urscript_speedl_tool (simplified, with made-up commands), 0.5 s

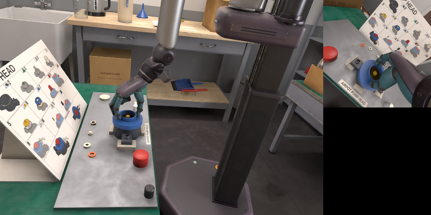R -66 422 680, 1 100 0, -94 1 -34, 51, tips 14 12 124, 24 78 125, 6 79 125, -10 43 56, -22 42 51. Camera 512, 6 49 87, 99 -12 0

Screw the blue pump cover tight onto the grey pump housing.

speedl(in_tool([0.001, 0.002, 0.000, -0.01, 0.01, 1.21]), a=5)
rq_move(157)
set_thumb([0.000, 0.000, 0.000])
set_index([0.000, 0.000, 0.000])
set_middle([0.000, 0.000, 0.000])
set_ring([0.000, 0.000, 0.000])
set_little([0.000, 0.000, 0.000])
